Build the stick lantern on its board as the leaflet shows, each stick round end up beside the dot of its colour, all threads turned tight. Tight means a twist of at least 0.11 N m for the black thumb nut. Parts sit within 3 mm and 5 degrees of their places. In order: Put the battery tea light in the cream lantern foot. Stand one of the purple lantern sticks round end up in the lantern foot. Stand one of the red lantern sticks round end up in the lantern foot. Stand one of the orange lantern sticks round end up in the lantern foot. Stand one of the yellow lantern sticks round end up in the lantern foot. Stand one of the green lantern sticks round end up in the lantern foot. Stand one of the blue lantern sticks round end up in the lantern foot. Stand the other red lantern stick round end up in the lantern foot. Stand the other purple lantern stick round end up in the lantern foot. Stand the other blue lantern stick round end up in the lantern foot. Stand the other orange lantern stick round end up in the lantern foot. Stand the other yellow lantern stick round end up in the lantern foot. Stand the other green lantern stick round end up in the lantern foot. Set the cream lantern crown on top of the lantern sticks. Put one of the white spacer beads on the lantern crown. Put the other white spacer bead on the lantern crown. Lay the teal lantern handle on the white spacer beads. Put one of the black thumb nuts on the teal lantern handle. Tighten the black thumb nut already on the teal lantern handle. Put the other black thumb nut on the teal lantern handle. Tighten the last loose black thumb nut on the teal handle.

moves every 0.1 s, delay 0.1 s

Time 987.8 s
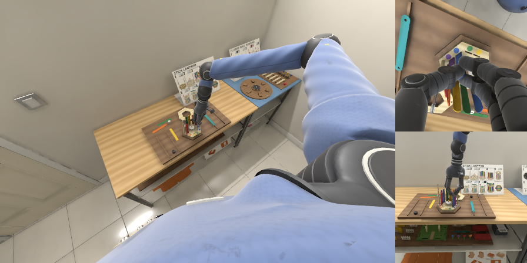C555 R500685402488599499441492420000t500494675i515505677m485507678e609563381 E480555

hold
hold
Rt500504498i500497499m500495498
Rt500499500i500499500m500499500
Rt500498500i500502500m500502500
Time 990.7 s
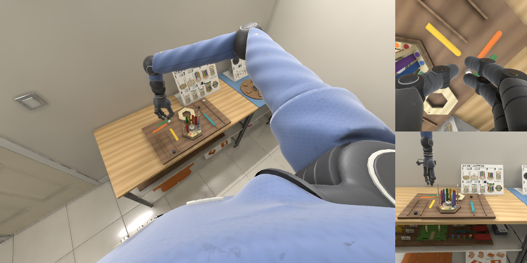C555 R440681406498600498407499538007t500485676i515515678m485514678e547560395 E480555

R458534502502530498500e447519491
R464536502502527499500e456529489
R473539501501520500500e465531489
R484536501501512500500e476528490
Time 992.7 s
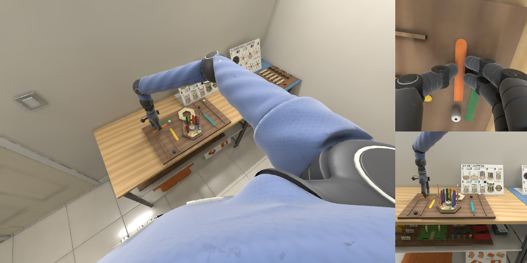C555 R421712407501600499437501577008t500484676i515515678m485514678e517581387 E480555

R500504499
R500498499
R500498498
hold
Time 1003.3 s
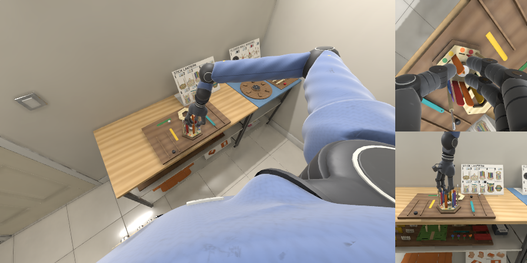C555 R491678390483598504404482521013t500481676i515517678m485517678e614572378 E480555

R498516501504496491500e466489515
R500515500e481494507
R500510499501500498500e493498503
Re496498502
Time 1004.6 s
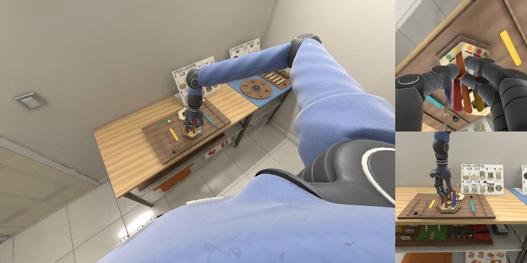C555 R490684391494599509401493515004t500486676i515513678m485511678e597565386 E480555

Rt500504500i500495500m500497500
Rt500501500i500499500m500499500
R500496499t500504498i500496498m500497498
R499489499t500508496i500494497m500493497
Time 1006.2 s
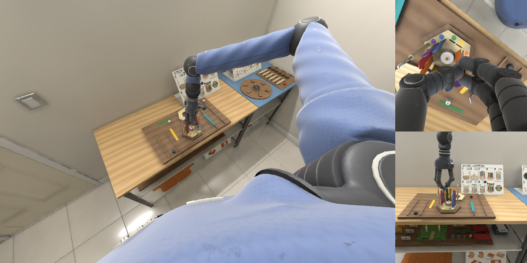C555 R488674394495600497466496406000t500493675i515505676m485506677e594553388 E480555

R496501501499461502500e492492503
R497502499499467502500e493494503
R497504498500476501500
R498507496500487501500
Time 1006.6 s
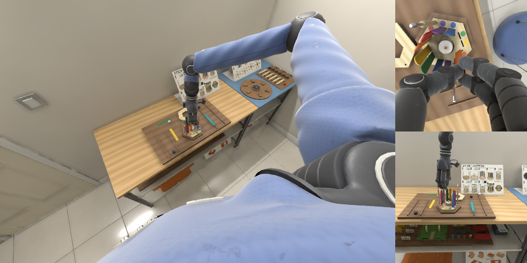C555 R487675395495600493524494403000t500493675i515505676m485506677e590550389 E480555

R498506496500495501500m500491496
hold
hold
hold
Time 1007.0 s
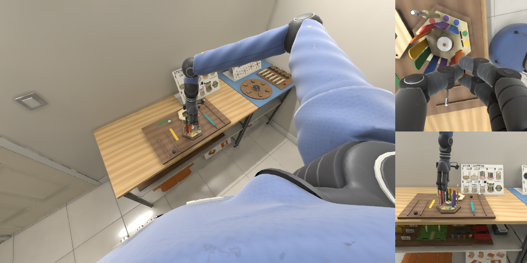C555 R486678394495600492536494407000t500493675i515505676m485506677e590552389 E480555

R498500498500498500500
R497501496499495500500
R497502496499494500500
R499503497
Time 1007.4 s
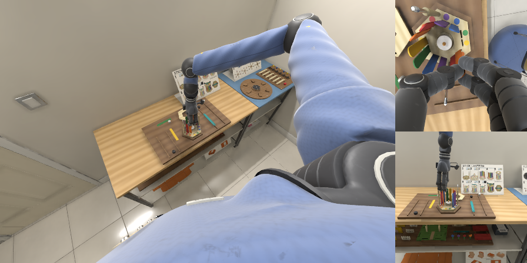C555 R486678394495600491539494408000t500493675i515505676m485506677e589552390 E480555

R500504498
R500505499
R500505499
R500504499500500500500
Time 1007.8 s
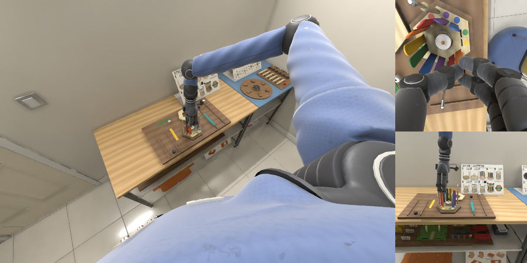C555 R485681393495599491542494409000t500493675i515505676m485506677e588553390 E480555

R499504499
R499504499
R499504499
R500504498
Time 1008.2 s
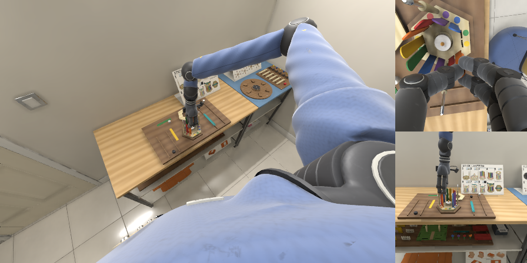C555 R485683394495599491542493409000t500493675i515505676m485506677e588555390 E480555

R500504498
hold
hold
Rt500506497i500496498m500493497
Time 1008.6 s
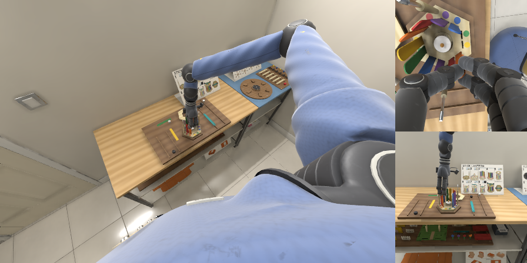C555 R485685394495599491542493409000t500493675i515505676m485506677e587556390 E480555

Rt500502499i500498499m500497499
Rt500499500i500501500m500501500
Rt500498500i500502500m500502500
Rt500497500i500503500m500503500
Rt500496500i500504500m500504500
Rt500492501i500507501m500509500
R499499499t500493501i500507501
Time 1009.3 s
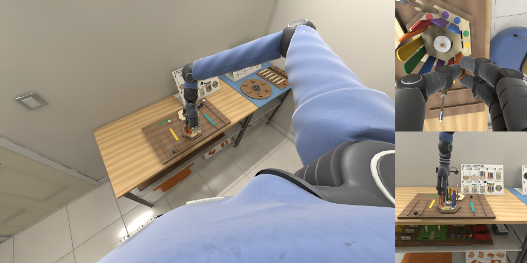C555 R485685394495599491542493409000t500489675i515508676m485509678e587556390 E480555

hold
Ri500504501m500502501
R500498498
R500492498
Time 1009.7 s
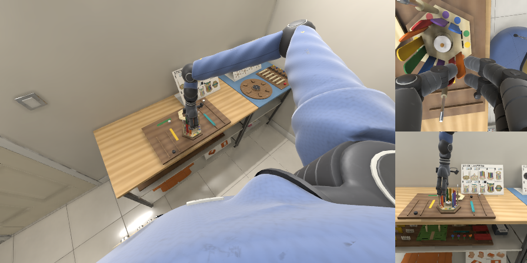C555 R485685394495599491542493409010t500483676i515515677m485516678e587556390 E480555

R499484499e504490499
R498469499500496500500
R496456499501491501500
R491451500501482501500
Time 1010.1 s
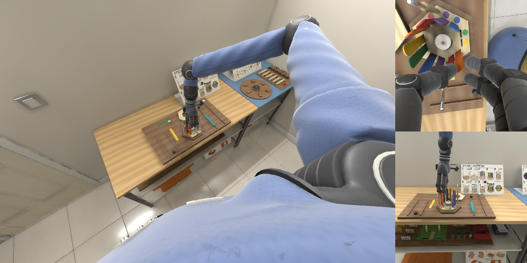C555 R485679393495599491544494410011t500483676i515516678m485516678e588552389 E480555

R483452501502473501500e487466503
R470466503503468501500
R459483505503468501500t500501500i500499500m500498499
R454501506502468501500t500503499i500498499m500497499
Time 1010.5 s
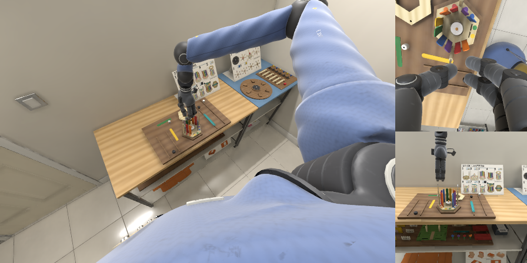C555 R478660395496600493573498432011t500483676i515516678m485516678e582539391 E480555

R456516507502467501500t500501500i500499500m500499500
R463529505503467501500t500503499i500498499m500497499e455509506
R470536503503468501500t500506497i500495498m500495498e459512504
R478541501503468502500t500500501i500500501m500501500e467519502
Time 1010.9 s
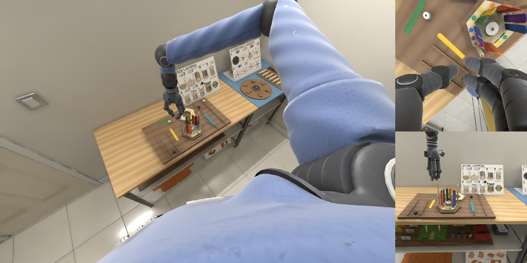C555 R460666398498600494597500476007t500484676i515515678m485514678e561539394 E480555

R484546500503468501500i500501501m500502501e470523501
R489548500503468501500e474521501
R491548500502468501500
R495545500502473501500
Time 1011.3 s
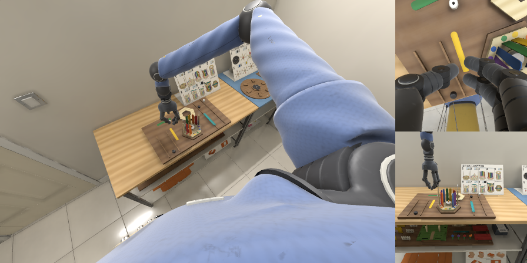C555 R452686399500600497597501525007t500485677i515514678m485514678e546546395 E480555

R498542499502481501500
R500533499502490501500
R501523499
R500511498
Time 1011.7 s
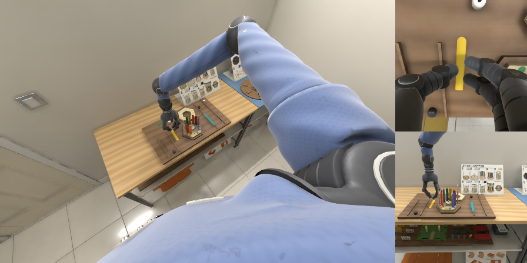C555 R451704399500600499585501553007t500484677i515514678m485514678e539556394 E480555

hold
R499499499500500500500
hold
hold
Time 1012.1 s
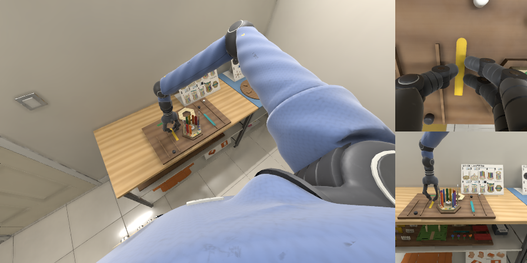C555 R450707399500600499585501553007t500484677i515514678m485514678e539558394 E480555

R500499498
R500500498
R500502498
R499503498
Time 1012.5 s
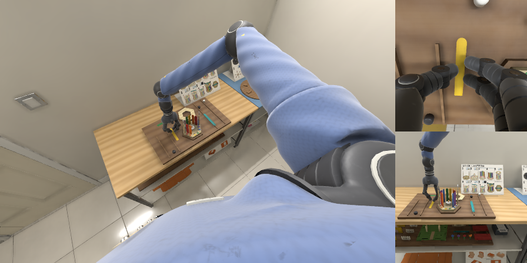C555 R450708399500600499585501553007t500484677i515514678m485514678e539558394 E480555

R499504499
R499504499
R500504499
R500504499
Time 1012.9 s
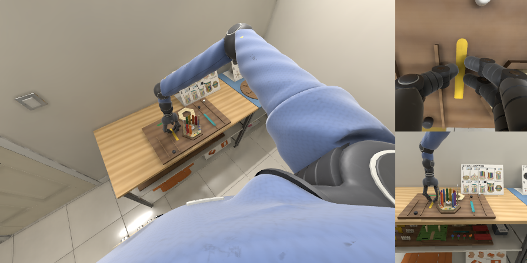C555 R450710399500600499585501553007t500484677i515514678m485514678e538560394 E480555

R500504499
R499504499
R499505499
R500505499
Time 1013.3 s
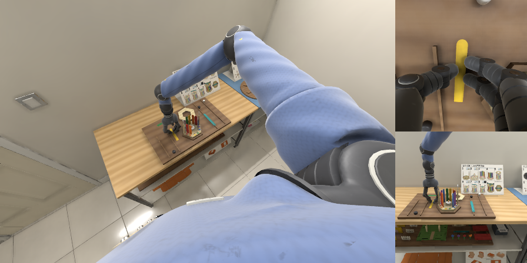C555 R450713399500600499585501553007t500485677i515514678m485514678e538561394 E480555

R500498499
Rt500498500
R500499499t500499500
hold
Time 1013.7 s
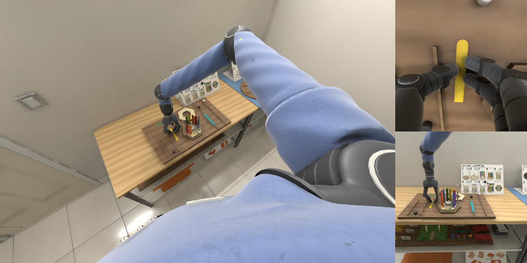C555 R450713399500600499585501553007t500484676i515514678m485514678e538562394 E480555

hold
hold
Rt500505500i500496500m500495500
hold
Rt500505500i500495500m500495500
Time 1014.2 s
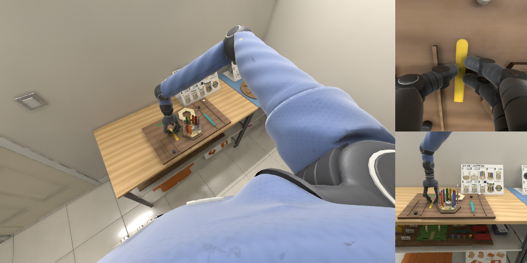C555 R450713399500600499585501553004t500486677i515513678m485513678e538561394 E480555

Rt500505500i500495500m500495500
R500497499t500501500i500499500m500499500
R500494499t500504499i500497499m500497499
R499490499t500507497i500495498m500494498
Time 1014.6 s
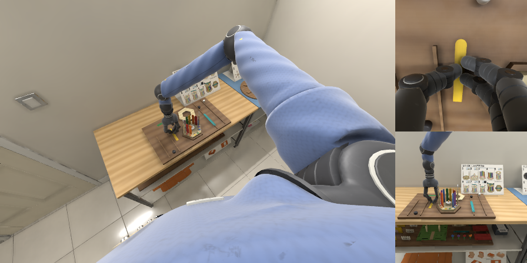C555 R451712399500600499585501553000t500490677i515509678m485509678e538561394 E480555

R499486499t500509496i500494497m500493497
R499486499
R499491498i500494498
hold
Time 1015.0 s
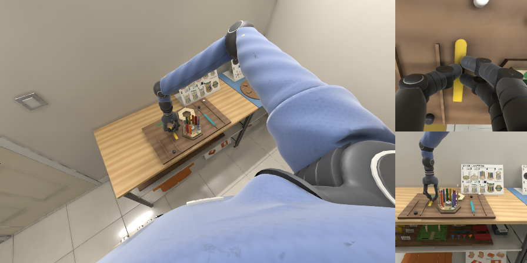C555 R450707399500600499585501553000t500490677i515509678m485508678e539558394 E480555

R500499499
hold
hold
R500490497
R501480493
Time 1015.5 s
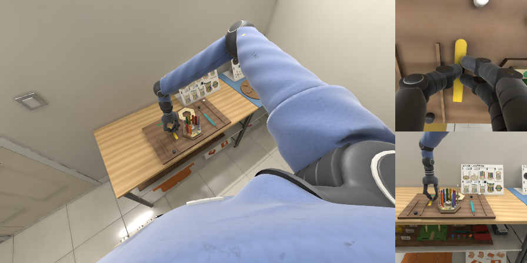C555 R451707399500600499585501553000t500490677i515509678m485509678e539558394 E480555

R506470480
R512465465
R516468454499502501500
R517475451497507503500e530491501
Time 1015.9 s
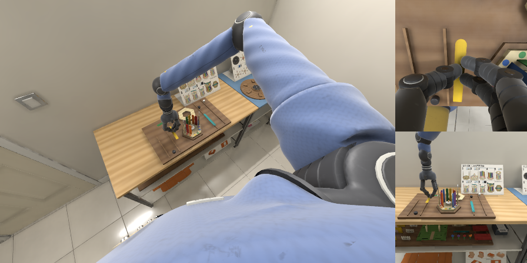C555 R453696391499600499585501553000t500490677i515509678m485509678e545550395 E480555

R515485462493519508500
R512491477488530512500
R512495484484535514500e574520492
R511495487483538515500e576522486
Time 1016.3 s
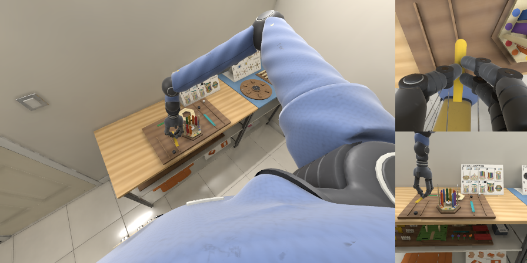C555 R460689375487599492595515528000t500490677i515509678m485509678e566553395 E480555

R510495488480539514500
R511494490478539513500
R513496490477538511500
R513495492476538511500e566529468
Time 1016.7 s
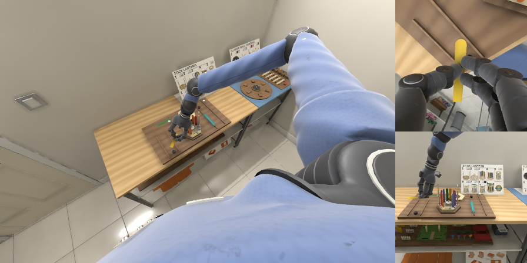C555 R463686370460590481588533466000t500490677i515509678m485509678e596563386 E480555

R513496494474537510500e563528465
R514497495473536510500e560528462
R515497496472535510500e553524462
R516497497470534510500
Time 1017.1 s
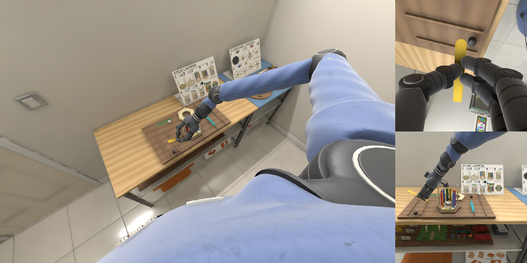C555 R468684368437574479551520416000t500490677i515509678m485509678e621574373 E480555

R515497499469533509500
R515498500469532509500
R515498500468531510500
R515499501467531510500
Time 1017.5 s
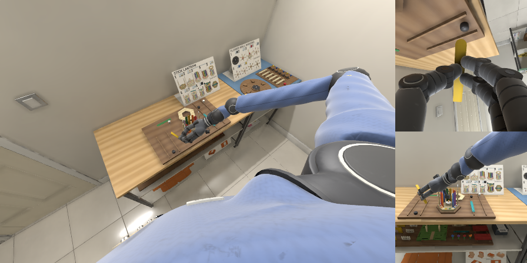C555 R474682368419557485503480402000t500490677i515509678m485509678e639583358 E480555

R515499502467530511500e525513470
R514499503467529512500
R514499504466528513500
R514499503465527514500
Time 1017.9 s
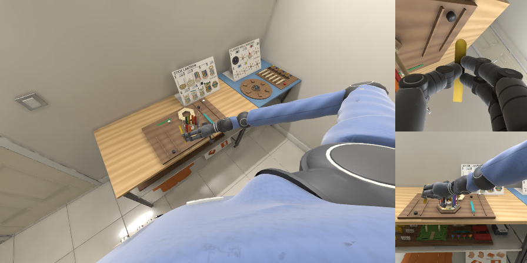C555 R481681369408539500472434430000t500490677i515509678m485509678e650588345 E480555

R513500503465526515500
R513499504466526516500
R512500504466525517500e506517483
R512500504466525518500e502519485
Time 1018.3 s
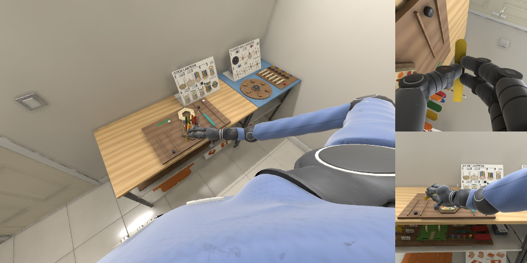C555 R486680372405524520473405486000t500490677i515509678m485509678e655595335 E480555

R511501505467524520500e500523485
R511502506468524522500e498527485
R511503507468523523500
R509503507469523525500
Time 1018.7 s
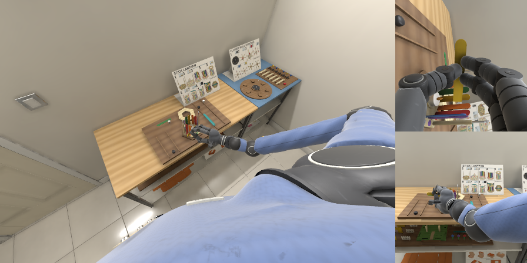C555 R492680376411513543506408540000t500490677i515509678m485509678e655603330 E480555

R507505507470523527500
R506506508471523528500e484540486
R504508510473522529500e479543486
R501510510476522530500e475547484
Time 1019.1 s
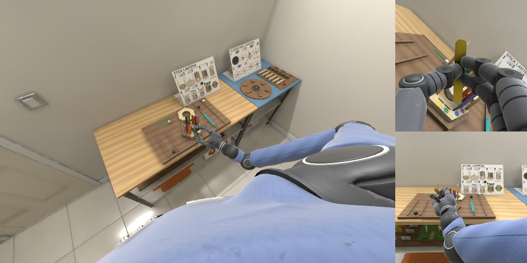C555 R496682380425506566553446565000t500490677i515509678m485509678e651617324 E480555

R498512511480519528500e472547485
R495515512485516523500e473541488
R493515511491510514500
R493513510
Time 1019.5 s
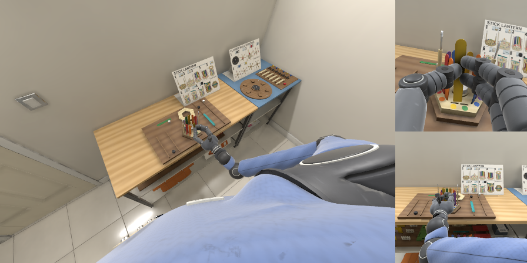C555 R496687386443502582582494557000t500490677i515509678m485509678e641635319 E480555

R496508506499502501500
hold
hold
hold
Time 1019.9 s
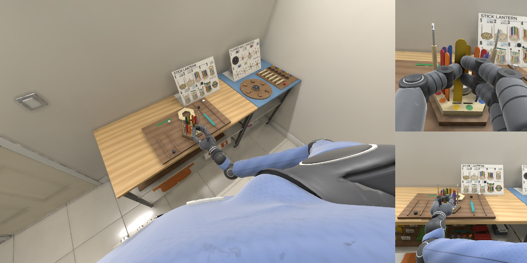C555 R495691390446502584584500554000t500490677i515509678m485509678e637640318 E480555

R499499499
R498500500
R498500501500499500500
R498502501
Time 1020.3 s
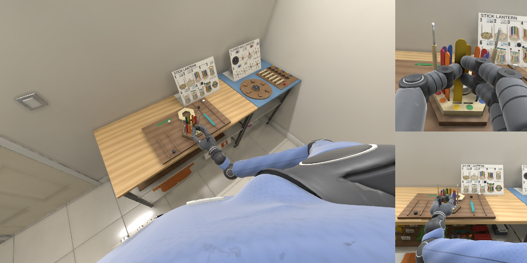C555 R494691390446502584584500554000t500490677i515509678m485509678e636640318 E480555

R499503500
R499504499
R500504498
R500504498
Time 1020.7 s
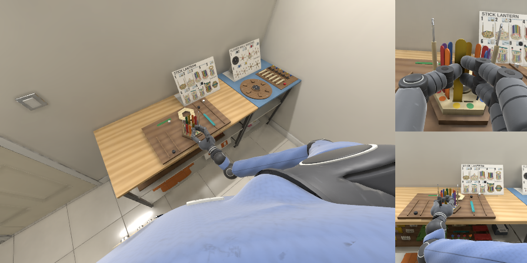C555 R494693390446502584584500554000t500490677i515509678m485509678e636640318 E480555

R499504499
R499505499
R499504499
R499504499
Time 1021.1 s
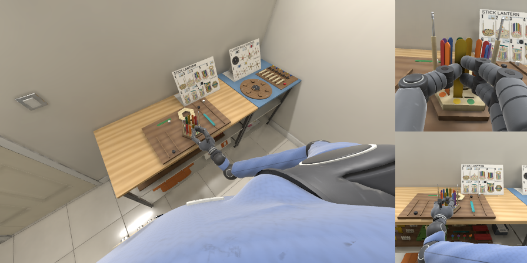C555 R494696390446502584584500554000t500490677i515509678m485509678e635642318 E480555

R499504499
R500503499
R500501499
hold
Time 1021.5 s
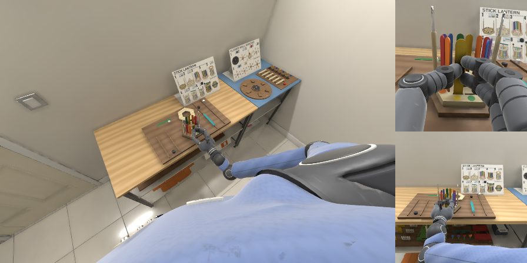C555 R494698390446502584584500554000t500490677i515509678m485509678e635642317 E480555

hold
Rt500507497i500495498m500494498
Rt500501498i500500498m500499498
Rt500494499i500506499m500506499
Rt500492500i500508500m500508500
Rt500491501i500508501m500508501
Rt500495501i500504501
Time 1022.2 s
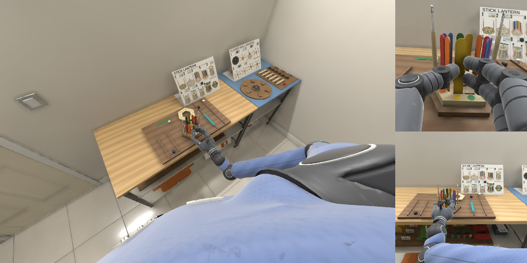C555 R494698390446502584584500554007t500484676i515514678m485514678e634643317 E480555

Rt500498500
hold
R501499496
R505499490e505496499
R505496481500495498500e513486501
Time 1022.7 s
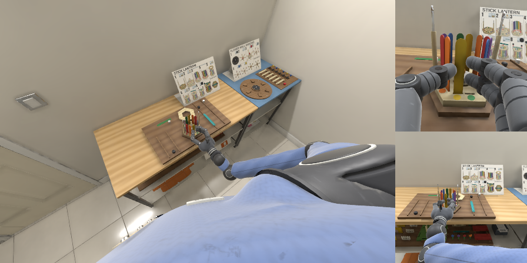C555 R495698390446502584584500554013t500481676i515517678m485517678e635643317 E480555

R499492471500486495500e525470507
R491489468500478492500e530457515
R481487473499472489500e529446525
R475487479499470486500m500499500e524442530
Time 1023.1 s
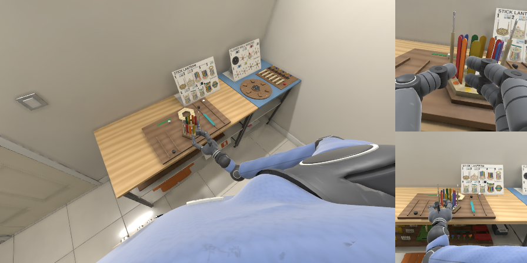C555 R494695379432506573573495568013t500481676i515517678m485517678e643632320 E480555

R474488484499471485500t500503499i500497499m500497499
R475488487499473485500t500503500i500498500m500498500
R475488489500474484500t500502499i500498499m500498499
R475490494500476483500t500500501i500499500m500499500
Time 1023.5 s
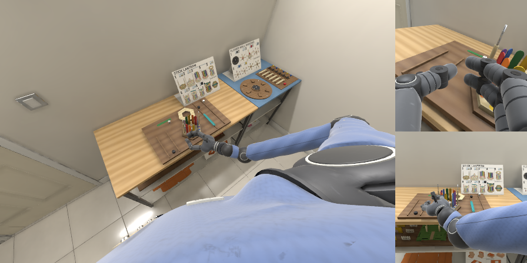C555 R482691371412523541538484591009t500483676i515515678m485515678e649612331 E480555

R473490498500478483500t500501500m500499500
R473491501501479482500t500503499i500497499m500497499
R474494505501481481500t500501500i500501500m500500501
R475495510501483480500i500501501e466487539
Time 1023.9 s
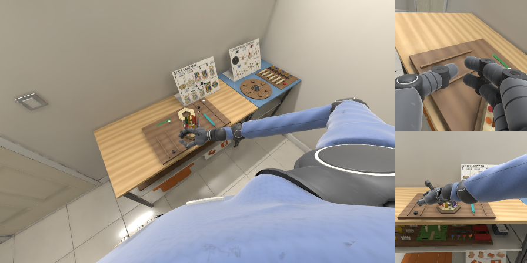C555 R470688369412545514503477597007t500484676i515514678m485514678e644602345 E480555

R475495512502484480500m500502501e460494538
R476496513503485479500e451493542
R476497516503486477500
R476497518504487476500
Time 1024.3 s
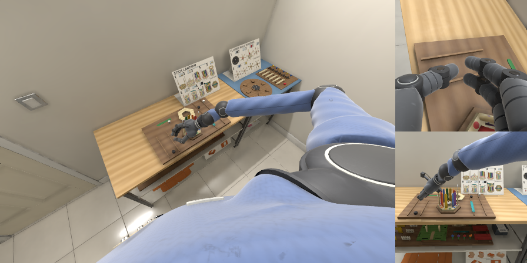C555 R461688374426567497475477594008t500484676i515515678m485515678e627599361 E480555

R478498519504489476500
R479499519505491475500
R480499519506493475500
R481500519506494476500e416473532
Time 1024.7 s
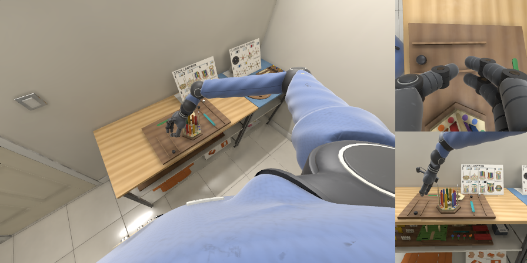C555 R452688382453588491454484587008t500484676i515515679m485515678e598591380 E480555

R482500519506496477500e417474525
R482501520506498477500e414476519
R482502521506499478500e414477513
R476504532506499484500e421471508
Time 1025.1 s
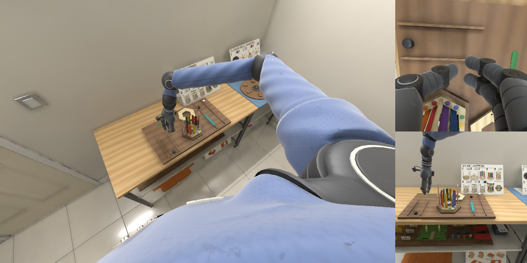C555 R446690390484599496445494583008t500484676i515515679m485515678e564581391 E480555

R470508544504500490500e431479502
R469512550e444496497
R470516549502500498500e451505494
R474520542
